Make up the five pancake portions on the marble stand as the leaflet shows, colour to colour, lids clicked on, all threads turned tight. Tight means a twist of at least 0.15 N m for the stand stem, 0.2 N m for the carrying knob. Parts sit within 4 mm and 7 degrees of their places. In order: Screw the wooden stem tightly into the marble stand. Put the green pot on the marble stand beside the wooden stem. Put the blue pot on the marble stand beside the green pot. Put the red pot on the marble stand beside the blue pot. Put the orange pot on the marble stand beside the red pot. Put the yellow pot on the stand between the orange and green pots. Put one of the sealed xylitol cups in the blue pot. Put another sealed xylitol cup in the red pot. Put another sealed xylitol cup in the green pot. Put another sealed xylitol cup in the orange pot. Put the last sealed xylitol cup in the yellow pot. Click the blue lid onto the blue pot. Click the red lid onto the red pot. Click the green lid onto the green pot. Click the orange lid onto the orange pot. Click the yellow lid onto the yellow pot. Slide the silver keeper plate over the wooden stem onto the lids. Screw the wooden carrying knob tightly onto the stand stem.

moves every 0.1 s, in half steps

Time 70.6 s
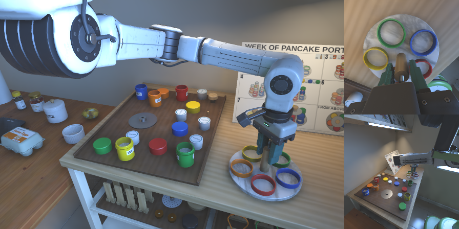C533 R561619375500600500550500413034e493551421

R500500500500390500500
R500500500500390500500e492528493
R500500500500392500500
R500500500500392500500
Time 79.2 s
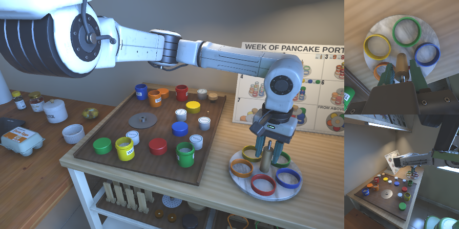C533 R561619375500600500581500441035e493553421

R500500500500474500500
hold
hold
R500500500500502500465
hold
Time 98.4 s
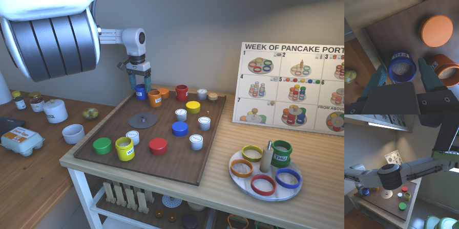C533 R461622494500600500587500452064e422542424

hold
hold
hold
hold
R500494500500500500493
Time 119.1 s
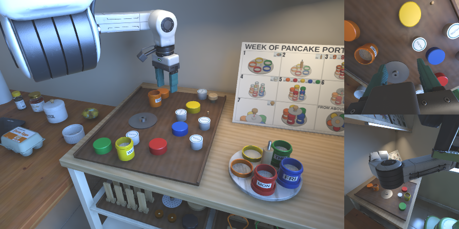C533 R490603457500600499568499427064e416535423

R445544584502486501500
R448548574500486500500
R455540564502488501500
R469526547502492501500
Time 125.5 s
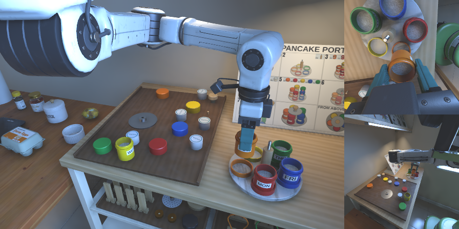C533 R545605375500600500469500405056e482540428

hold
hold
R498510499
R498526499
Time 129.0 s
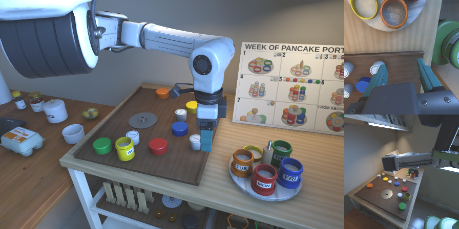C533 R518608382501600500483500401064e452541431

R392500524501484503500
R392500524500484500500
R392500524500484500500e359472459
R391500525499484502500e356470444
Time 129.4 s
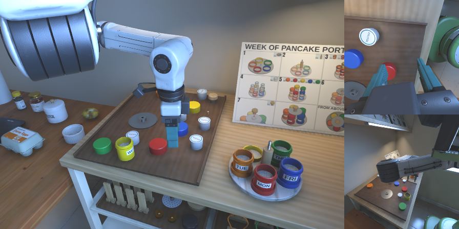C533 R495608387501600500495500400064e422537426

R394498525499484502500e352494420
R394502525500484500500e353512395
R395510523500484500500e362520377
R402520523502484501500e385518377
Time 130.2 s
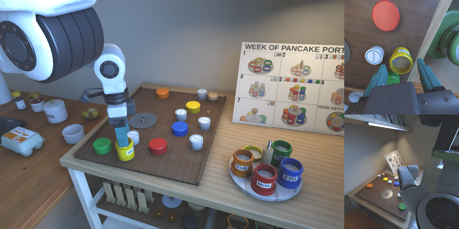C533 R460614396500600500513500401064e379537388

R495500501
hold
hold
hold
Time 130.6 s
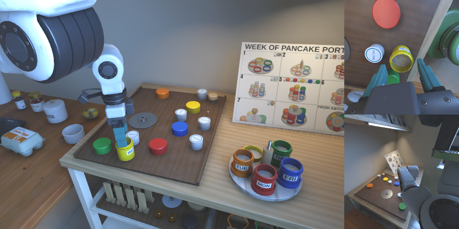C533 R458614396500600500514500401064e378537388

R500508500500500500506
R500518500
R502526501
R503532499
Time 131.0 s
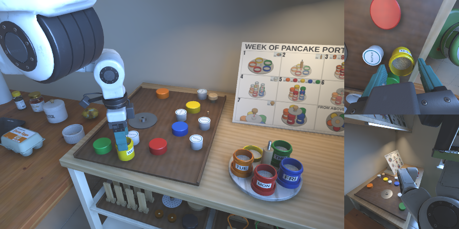C533 R459618396500600500514500401070e379539388

R501530498
R498522499
R500512500
hold
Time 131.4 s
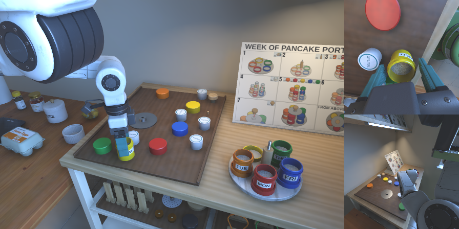C533 R459623396500600500514500401070e379542387

hold
hold
R500500500500500500480
hold
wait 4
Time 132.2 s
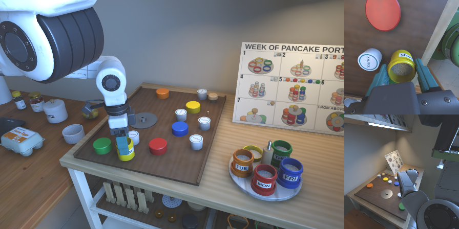C533 R459623396500600500514500401056e379542387

hold
hold
R500494500500500500493
R500488500500500500504
R505470499500502500500
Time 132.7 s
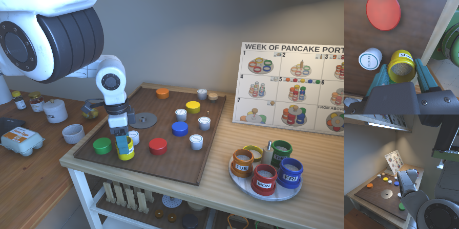C533 R459622396500600500514500401056e379542387

R517446499500508500500
R537430497500516500500e524484542
R560428497500524500500e548494568
R578442495500532500500
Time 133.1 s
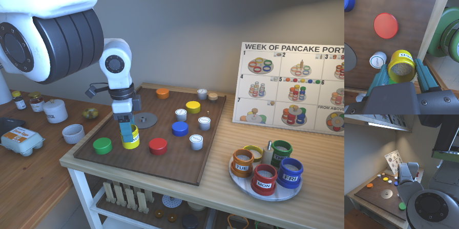C533 R466608396500600500503500400056e384538396

R589464495500536500500
R595484494500538500500
R595496494500538500500
R593500493500538500500
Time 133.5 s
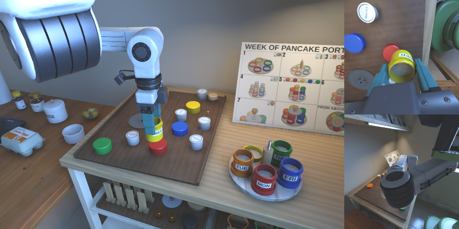C533 R485604395499600500476500403056e406540416

R593500493500538500500
R594498496501538498500
R594498496501538498500
R593500493498538499500e609496533
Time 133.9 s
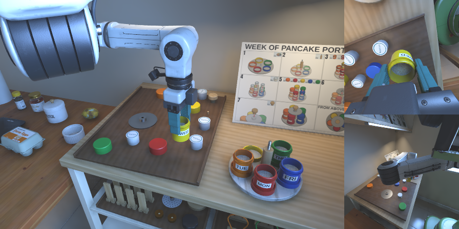C533 R505604393500600500450500413056e430541427

R593500493498538499500
R592500495501538498500
R592498495501538498500
R594498496501538498500e597506502
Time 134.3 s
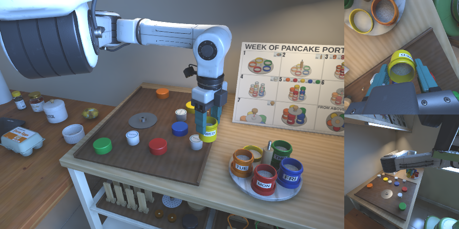C533 R525604392500600500428500431056e453541432

R594500496500538500500e593508497
R593500493500538500500
R593498493501538498500
R585500495501534498500
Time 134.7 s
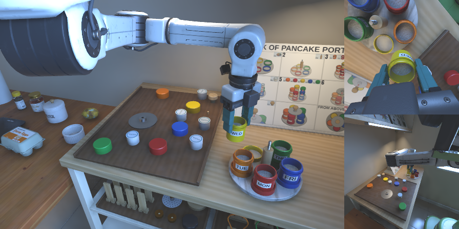C533 R545604391499600500411499454056e473541430

R572502497501530498500
R553504497501522498500
R530504497501512498500
R513502498498506499500
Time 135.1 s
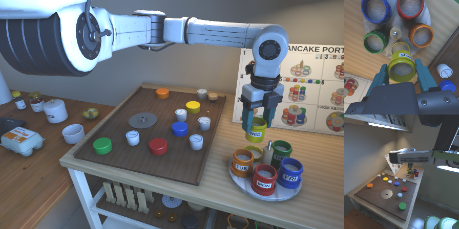C533 R557605390500600500405500469056e483541428

hold
R500500500500500500500
hold
hold
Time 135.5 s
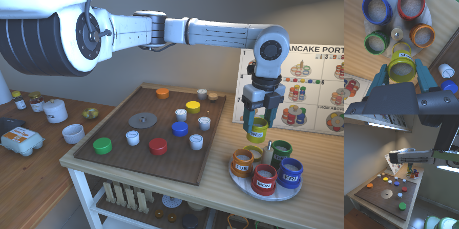C533 R557605390500600500405500470056e484541428

R500498500
hold
R499498502
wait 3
R500512500
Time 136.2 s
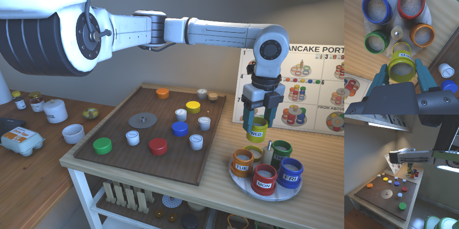C533 R557605390500600500405500470056e483541428

R500526500e501508498
R500542500e499516497
R500548500e499524495
R500546500e499524495
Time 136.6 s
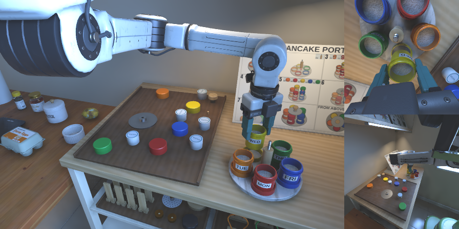C533 R557613391500600500405500470056e483545427

R501536498
R500528500
R498522499
R498520499
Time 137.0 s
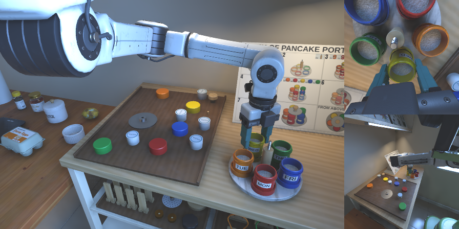C533 R557619390500600500405500470056e483548426

R500518500
R500510500
hold
hold
R500500500500500500510
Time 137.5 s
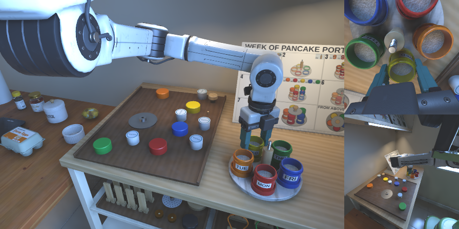C533 R557622390500600500405500470056e483550426

R500500500500500500508
hold
hold
hold
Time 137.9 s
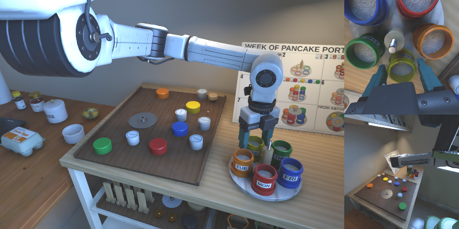C533 R557622391500600500405500470064e483550426

hold
R501496498
R501488498
R500472500
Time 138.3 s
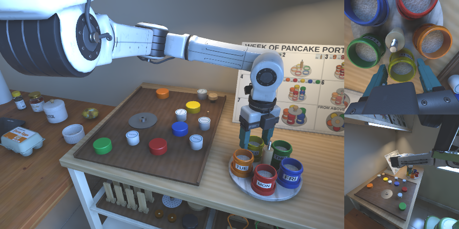C533 R557621390500600500405500470064e483549426

R500450500
R497440501500498500500
R492448502500496500500
R482466506500488500500e485478510
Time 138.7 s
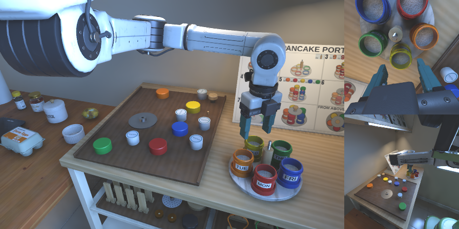C533 R556609391500600500405500468064e483544427

R472484509500478500500
R462496512500472500500
R454500514500466500500
R449500516499464502500
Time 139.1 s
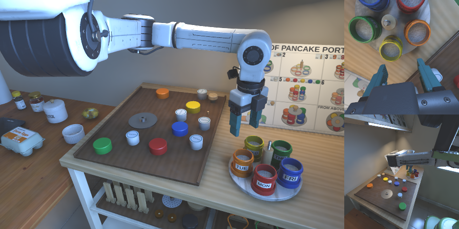C533 R547608393500600500415501448064e475544429

R449500516499462502500
R450500517500462500500
R450500517500462500500e444502504
R447500517500464500500
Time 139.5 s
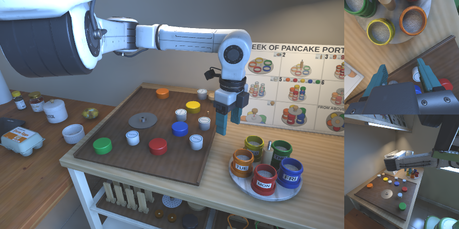C533 R537608397500600500432500426064e463545430

R449500516500464500500
R449506516500462500500
R450514517499462502500
R450528517499464502500
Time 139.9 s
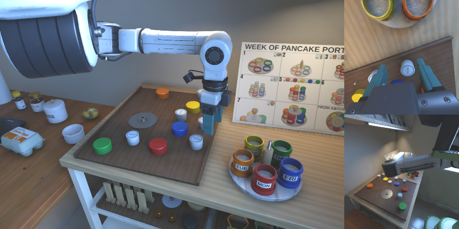C533 R526611401500600500455500411064e450548430

R449542516500464500500
R451544515502466501500e444522485
R459538513500470500500
R473524510500478500500
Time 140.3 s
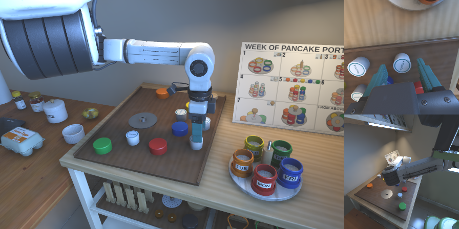C533 R516619404500600500477500403064e438553426

R484510504500488500500
R492502502
R497500501500498500500
hold
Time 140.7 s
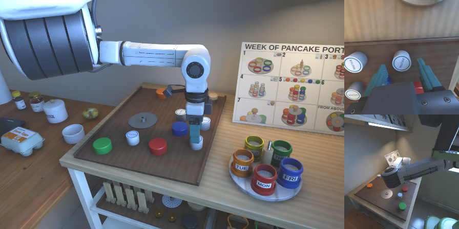C533 R515620404501600500481500402064e435554425

hold
hold
R500510500500500500492
R500522500
R500526500
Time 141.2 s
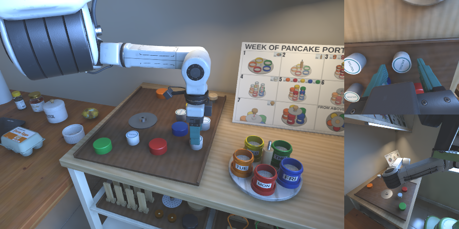C533 R515621404500600500481500402064e435556425

R500524500
R500516500
hold
hold
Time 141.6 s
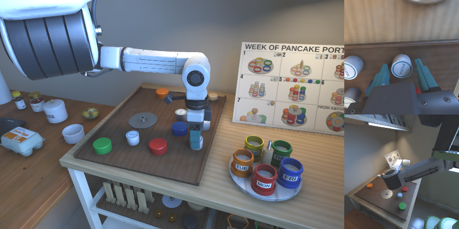C533 R515626404501600500481500402056e435557424

hold
hold
hold
R500500500500500500480
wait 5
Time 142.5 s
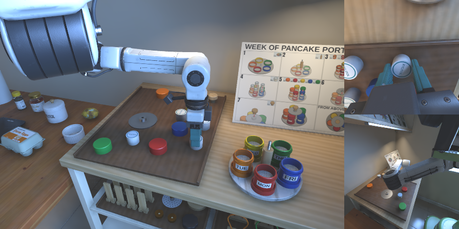C533 R515626404501600500481500402042e435557424

hold
hold
R500494500500500500494
R500488500
R505470496
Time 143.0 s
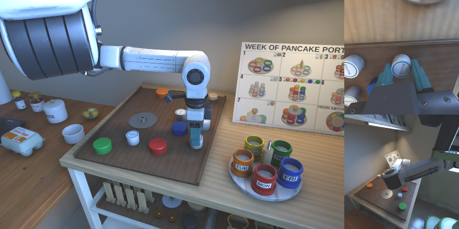C533 R515624404500600500481500402041e435557424

R513448489
R530432481e541468520
R546424470
R560424459
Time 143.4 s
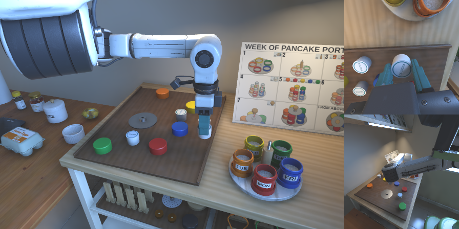C533 R523609399501600500481500402041e443551428

R567430454
R574438451
R578446449
R580460445500498500500e609476498
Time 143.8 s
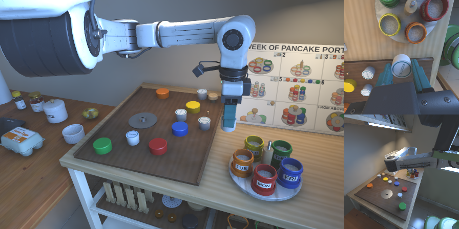C533 R538597389500600500481500402041e464547430

R583478443
R587492441
R589498442500500500500
R589500442
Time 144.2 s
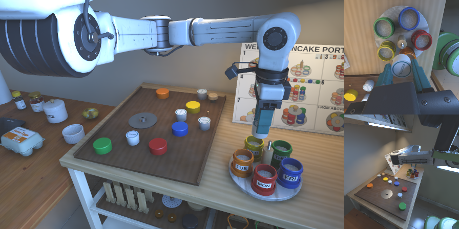C533 R554595378499600500482500402041e488545425

R586506442e595496459
R576516448e578500460
R563532458e559510463
R543546472e535522472
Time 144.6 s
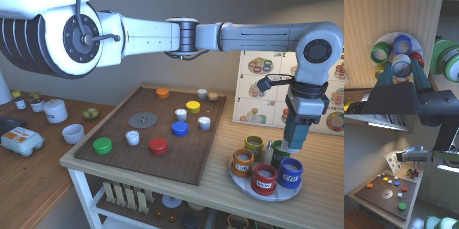C533 R572600366499600500482500402041e505545417

R523550486e516526482
R508542495e503522490
R503526499e500512496
R500512500
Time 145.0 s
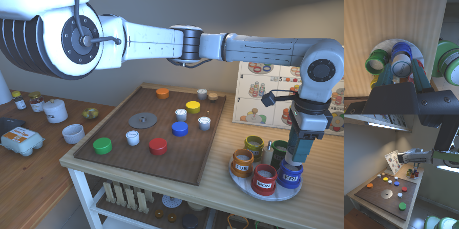C533 R574608365500600500482500402041e508550414

hold
R500500500500498500500
hold
hold
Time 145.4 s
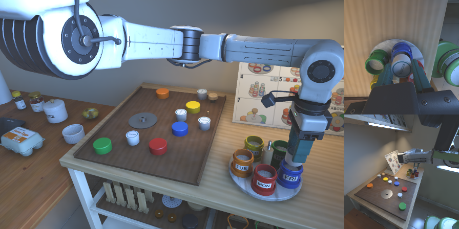C533 R574608365500600500483500401041e507550414

R498512499
R497524501
R497528501
R500526500
